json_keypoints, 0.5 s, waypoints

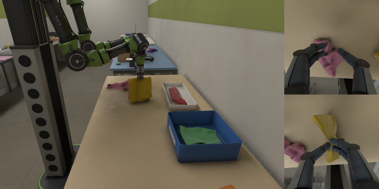R 483 1 166, 0 0 -100, 0 -100 0, 0, tips 0 -10 145, 12 5 146, -12 7 146. L 470 272 132, 9 0 -100, 0 -100 0, 30, tips 0 24 145, 12 -23 146, -12 -23 146. Base. Camera 442 -1074 524, 5 91 -40, 100 -5 0
{"right": {"points": [482.5, 1.2, 286.1, 483.0, 11.4, 166.2, 483.0, -8.6, 166.1], "thumb": [0.0, -9.9, 144.9], "index": [11.5, 5.0, 146.5], "middle": [-11.5, 7.3, 145.9]}, "left": {"points": [459.3, 272.4, 251.0, 470.3, 247.1, 131.6, 470.2, 297.3, 131.5], "thumb": [0.0, 24.3, 145.2], "index": [11.5, -23.3, 146.4], "middle": [-11.5, -22.8, 146.3]}, "base": [0.0, 0.0, 0.000]}

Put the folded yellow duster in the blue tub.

{"right": {"points": [539.0, 20.1, 339.1, 539.2, 30.1, 219.1, 539.2, 10.1, 219.1], "thumb": [0.0, 17.0, 128.6], "index": [11.5, -16.1, 134.8], "middle": [-11.5, -13.2, 135.5]}, "left": {"points": [459.4, 272.5, 250.9, 470.4, 247.0, 131.4, 470.3, 297.5, 131.3], "thumb": [0.0, 24.5, 145.2], "index": [11.5, -23.5, 146.4], "middle": [-11.5, -23.6, 146.2]}, "base": [-0.1, 0.2, 0.000]}
